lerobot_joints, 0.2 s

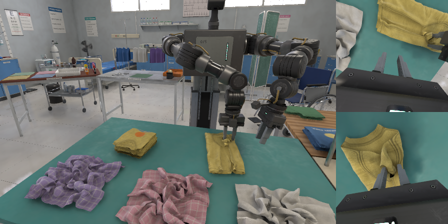R joints 86 -11 -115 76 -65 2 1, 479 53 814, 0 0 -100, 4 100 0, 29. L joints 88 15 -98 61 -72 11 48, 636 131 901, 0 -21 -98, -100 0 0, 31. Torso joints 746. Base. Camera 1311 -198 1277, -93 -6 -37, -6 100 0
{"right_j1.pos": 86.4, "right_j2.pos": -11.4, "right_j3.pos": -115.1, "right_j4.pos": 75.7, "right_j5.pos": -65.4, "right_j6.pos": 2.3, "right_j7.pos": 0.7, "right_grip.pos": 27, "left_j1.pos": 88.2, "left_j2.pos": 14.6, "left_j3.pos": -98.5, "left_j4.pos": 61.0, "left_j5.pos": -72.3, "left_j6.pos": 11.2, "left_j7.pos": 47.7, "left_grip.pos": 28, "t1.pos": 745.6, "forward.pos": 0.0, "left.pos": 0.0, "turn_left.pos": 0.0}

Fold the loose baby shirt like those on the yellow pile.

{"right_j1.pos": 86.4, "right_j2.pos": -11.4, "right_j3.pos": -115.2, "right_j4.pos": 75.6, "right_j5.pos": -65.3, "right_j6.pos": 2.3, "right_j7.pos": 0.7, "right_grip.pos": 0, "left_j1.pos": 88.2, "left_j2.pos": 14.6, "left_j3.pos": -98.5, "left_j4.pos": 61.0, "left_j5.pos": -72.3, "left_j6.pos": 11.2, "left_j7.pos": 47.7, "left_grip.pos": 28, "t1.pos": 745.5, "forward.pos": 0.0, "left.pos": 0.0, "turn_left.pos": 0.0}
